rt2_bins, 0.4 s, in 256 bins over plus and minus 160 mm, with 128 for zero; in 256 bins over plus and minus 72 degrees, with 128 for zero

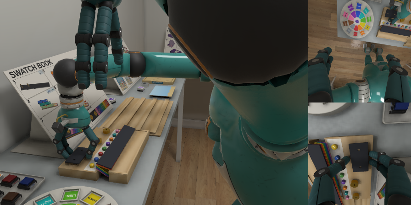R 537 48 44, 1 0 -100, 99 -10 0, 46, tips 0 -32 145, 12 30 146, -12 31 146. L 375 250 346, 0 0 -100, 0 -100 0, 126, tips 0 75 145, 12 -74 147, -12 -74 147. Base. Camera 265 622 431, 9 -93 -36, -100 -10 0

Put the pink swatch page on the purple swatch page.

0 128 128 131 128 128 128 155 128 128 128 128 129 128 128 129 128 128 128 128 128 128 128 0 128 128 128 128 128 128 128 128 128 128 128 128
